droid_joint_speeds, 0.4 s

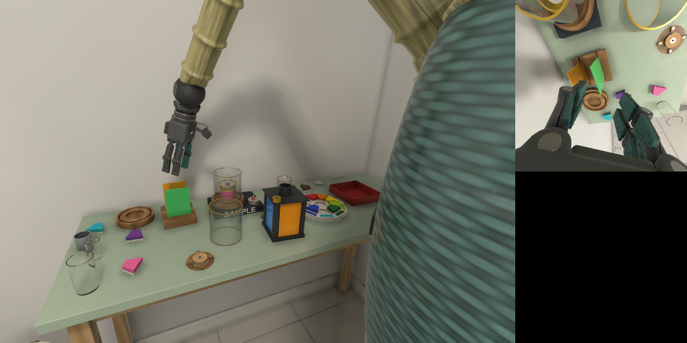R joints 142 -14 -3 104 39 -29 128, 793 -108 217, 24 12 -96, -45 89 0, 56. Torso joints 662. Base. Camera 167 350 474, 53 -77 -35, -82 -57 2

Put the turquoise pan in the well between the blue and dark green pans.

[-0.31, -0.05, 0.16, -0.66, -0.36, -0.20, 0.24, 0.50, 0.001, 0.000, 0.000, 0.000]
